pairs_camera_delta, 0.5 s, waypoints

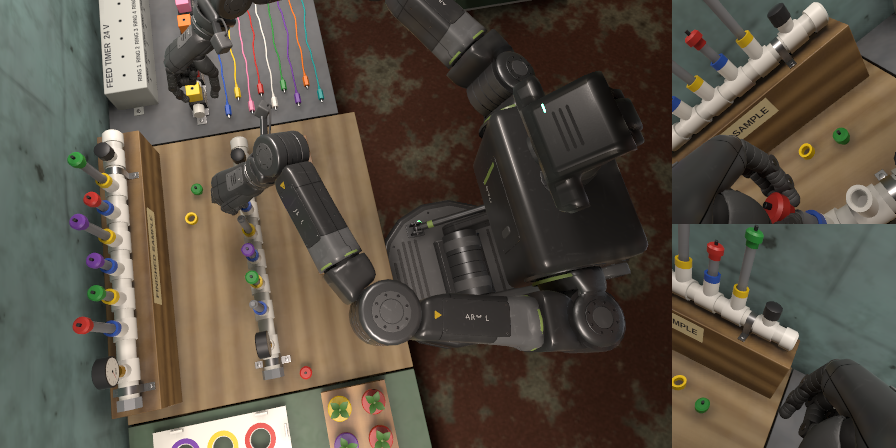R -271 -256 884, 4 50 87, -98 17 -5, 25, tips 16 19 124, 15 75 125, 6 44 74, -10 41 66, -21 39 59. L -196 -57 913, -1 27 96, 98 -18 6, 7, tips 17 -38 122, 23 -57 123, 7 -63 125, -10 -43 56, -22 -41 51. Base. Camera 991, 0 -28 -96

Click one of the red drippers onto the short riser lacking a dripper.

R: position x=+0 y=+0 z=+0 thumb thumb_x=+0 thumb_y=+0 thumb_z=+0 middle middle_x=+0 middle_y=+0 middle_z=+0 ring ring_x=+0 ring_y=+0 ring_z=+0 little little_x=+0 little_y=-1 little_z=+0 | L: position x=+1 y=-1 z=-2 grip=-7 thumb thumb_x=+0 thumb_y=-2 thumb_z=+0 index index_x=+0 index_y=+1 index_z=+0 middle middle_x=+1 middle_y=+1 middle_z=+0 ring ring_x=+0 ring_y=+1 ring_z=+0 little little_x=+0 little_y=+0 little_z=+0
